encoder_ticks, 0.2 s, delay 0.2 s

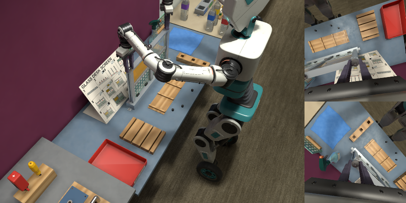R joints 110 20 -99 62 -72 96 5, 565 -144 1058, 0 0 -100, -60 80 1, 29. L joints 107 39 -94 63 99 -102 -164, 567 317 1055, 0 0 -100, 15 99 0, 29. Torso joints 353. Base. Camera -97 1227 2108, 32 -56 -77, -87 -49 -1
3298,2275,916,2756,1229,3146,2105,29,3266,2492,973,2767,3175,892,183,29,353,0,0,2048

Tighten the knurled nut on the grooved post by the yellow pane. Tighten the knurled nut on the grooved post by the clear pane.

3320,2269,869,2757,1263,3125,2657,0,3266,2491,973,2765,3175,892,182,0,353,0,0,2048
